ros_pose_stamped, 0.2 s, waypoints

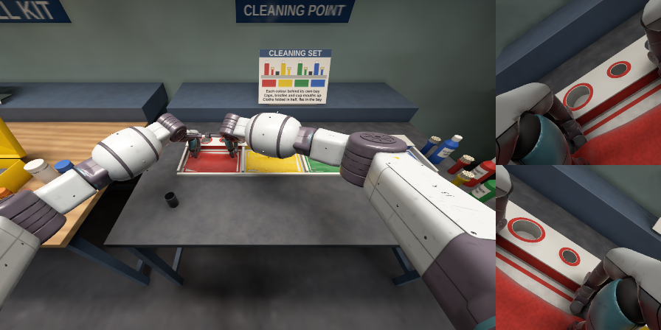R 879 77 31, -1 0 -100, 100 -1 -1, 13, tips 22 41 153, 30 75 155, 6 74 155. L 878 263 31, -2 0 -100, -100 0 2, 15, tips 21 -40 153, 30 -75 154, 5 -75 154. Base. Head 0 46. Camera 201 0 634, 70 0 -72, 0 -100 0
right_pose: {position: {x: 0.8792, y: 0.0775, z: 0.0312}, orientation: {x: -0.712, y: -0.702, z: 0.004, w: 0.006}}
right_gripper: {position: 0.0127}
right_thumb: {thumb_x: 0.0216, thumb_y: 0.0413, thumb_z: 0.1533}
right_index: {index_x: 0.0296, index_y: 0.0748, index_z: 0.1548}
right_middle: {middle_x: 0.0058, middle_y: 0.0740, middle_z: 0.1545}
left_pose: {position: {x: 0.8777, y: 0.2635, z: 0.0305}, orientation: {x: 0.706, y: -0.708, z: -0.005, w: 0.008}}
left_gripper: {position: 0.0146}
left_thumb: {thumb_x: 0.0214, thumb_y: -0.0401, thumb_z: 0.1529}
left_index: {index_x: 0.0298, index_y: -0.0754, index_z: 0.1544}
left_middle: {middle_x: 0.0055, middle_y: -0.0748, middle_z: 0.1540}
base: {forward: 0.0000, left: 0.0000, turn_left: 0.000}
head: {pan: -0.001, tilt: 0.799}

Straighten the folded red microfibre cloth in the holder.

right_pose: {position: {x: 0.8780, y: 0.0775, z: 0.0323}, orientation: {x: -0.712, y: -0.703, z: 0.005, w: 0.006}}
right_gripper: {position: 0.0189}
right_thumb: {thumb_x: 0.0216, thumb_y: 0.0384, thumb_z: 0.1532}
right_index: {index_x: 0.0296, index_y: 0.0778, index_z: 0.1547}
right_middle: {middle_x: 0.0058, middle_y: 0.0798, middle_z: 0.1545}
left_pose: {position: {x: 0.8767, y: 0.2635, z: 0.0321}, orientation: {x: 0.706, y: -0.708, z: -0.005, w: 0.008}}
left_gripper: {position: 0.0193}
left_thumb: {thumb_x: 0.0214, thumb_y: -0.0386, thumb_z: 0.1531}
left_index: {index_x: 0.0297, index_y: -0.0769, index_z: 0.1542}
left_middle: {middle_x: 0.0055, middle_y: -0.0783, middle_z: 0.1540}
base: {forward: 0.0000, left: 0.0001, turn_left: 0.000}
head: {pan: 0.001, tilt: 0.799}
